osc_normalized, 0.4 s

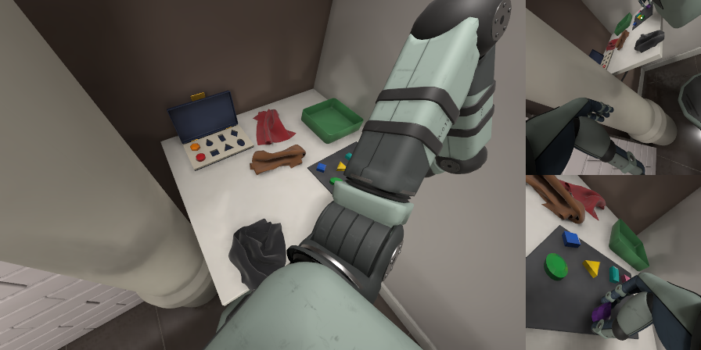R 126 -552 33, 0 0 -100, 75 -67 -1, 25, tips 12 9 105, 21 45 107, 6 49 106, -9 35 51. L 269 328 165, 1 0 -100, -58 82 -1, 81, tips 13 10 103, 18 -89 104, 3 -90 105, -11 -90 102. Base. Head -46 54. Camera 102 -53 550, 41 -42 -81, -72 -70 0

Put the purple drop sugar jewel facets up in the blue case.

[0.157, 0.085, 0.231, -0.002, -0.015, 0.039, 0.73, 0.000, 0.000, 0.000, 0.000, 0.000, 0.000, 0.000, 0.000, 0.000, 0.000, 0.000, 0.000, 0.000, 0.000, 0.000, 0.000, 0.000, 0.000, -1.00, 0.000, 0.000, 0.000, 0.000, 0.000, 0.000, 0.000, 0.000, 0.000, 0.000, 0.000, 0.000, 0.000, 0.000, 0.000, 0.000, 0.000]
